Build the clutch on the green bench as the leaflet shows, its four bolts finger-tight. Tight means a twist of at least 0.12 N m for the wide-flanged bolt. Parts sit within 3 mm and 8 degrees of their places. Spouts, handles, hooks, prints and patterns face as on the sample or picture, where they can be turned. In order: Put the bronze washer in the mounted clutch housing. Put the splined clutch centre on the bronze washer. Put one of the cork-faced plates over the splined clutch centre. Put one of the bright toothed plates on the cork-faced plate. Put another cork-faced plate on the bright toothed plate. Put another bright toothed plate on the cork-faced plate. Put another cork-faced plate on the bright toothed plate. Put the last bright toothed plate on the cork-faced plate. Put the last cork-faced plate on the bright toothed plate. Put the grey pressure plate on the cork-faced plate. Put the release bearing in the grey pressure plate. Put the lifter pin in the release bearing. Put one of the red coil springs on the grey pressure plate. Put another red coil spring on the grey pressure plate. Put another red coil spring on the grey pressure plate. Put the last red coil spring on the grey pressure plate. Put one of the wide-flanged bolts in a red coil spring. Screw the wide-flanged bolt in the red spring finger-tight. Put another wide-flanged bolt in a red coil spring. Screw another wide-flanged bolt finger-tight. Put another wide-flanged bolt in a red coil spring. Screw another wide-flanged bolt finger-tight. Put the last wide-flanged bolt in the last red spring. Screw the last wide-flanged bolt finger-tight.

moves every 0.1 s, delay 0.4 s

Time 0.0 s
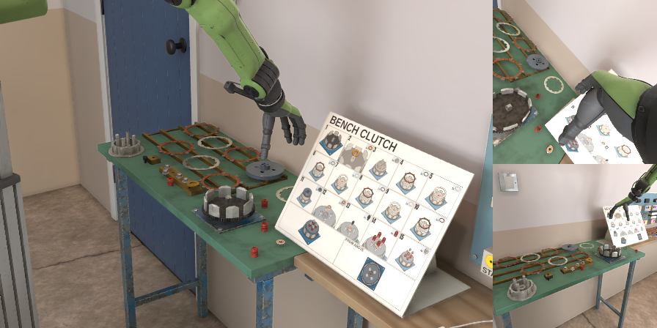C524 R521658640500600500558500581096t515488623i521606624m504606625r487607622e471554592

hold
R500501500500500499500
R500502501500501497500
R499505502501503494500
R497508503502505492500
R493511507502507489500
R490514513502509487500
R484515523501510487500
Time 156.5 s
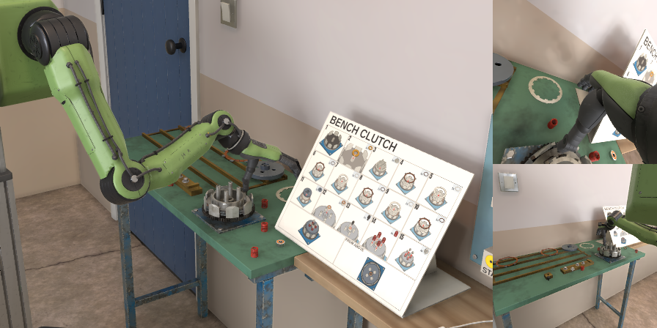C524 R519695667521598503597479513096t515478618i521616618m504617620r487617615e434669610

R500497500500501500500
hold
hold
R500496500500502502500t500504502i500495503m500494503r500496503
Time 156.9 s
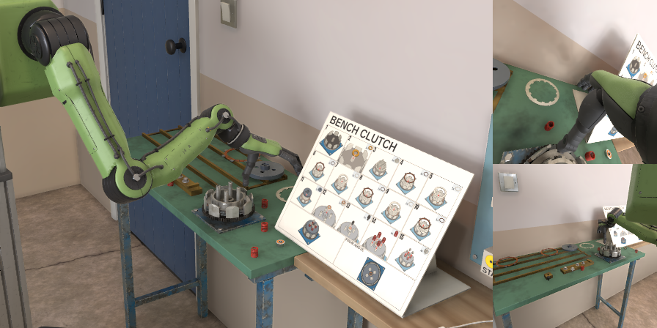C524 R519690667521598502597479511096t515478618i521616618m504617620r487617615e436668610

R500492501500504503500t500511506i500488507m500486506r500488506
R500490501500507505500i500488506m500487505r500488505
R500492501499508507500t501509504i500488504m500488502r500488503
R501495501499506505500t501512502i500490501m500488500r500490501
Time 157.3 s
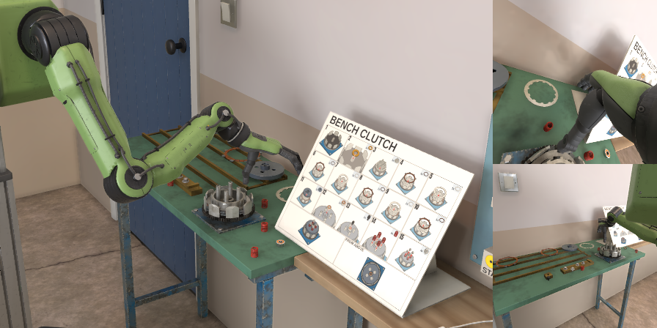C524 R519690666521598502597479510096t515478618i521616618m504617620r487617615e436668610

Rt500510501i500488500m500488500r500487500
Rt500507500i500489500m500488500r500487500
R499499499500500500500t500510500i500495500m500495500r500489500
Rt500511500i500495500m500495500r500494500
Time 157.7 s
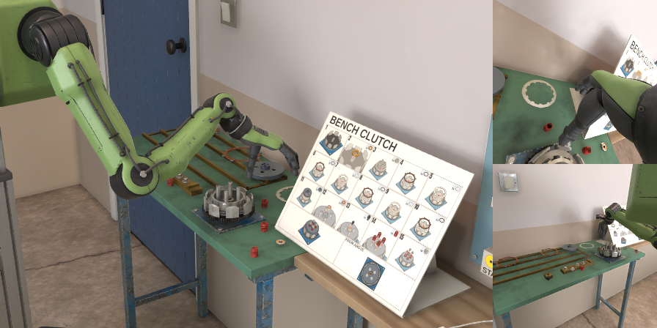C524 R519686667514599500599486501096t515489623i521602625m504602625r487604621e440667615

R500500500t500504500m500498500
Ri500499500m500499500 B500500502
Rt500504500i500497500m500499500r500499500 B500500511
Rt501520499i500489500m500494500 B500500526
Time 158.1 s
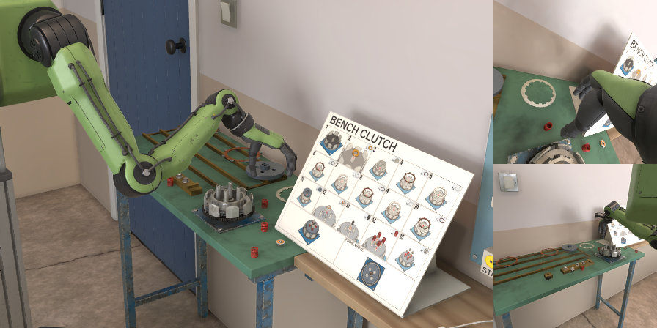C524 R519686667512599500599488499073t515501625i521589625m504588625r487588621e441667616

R500500502t500503500i500498500m500498500 B500500543
B500500556
R500499502 B500500566
B500500571
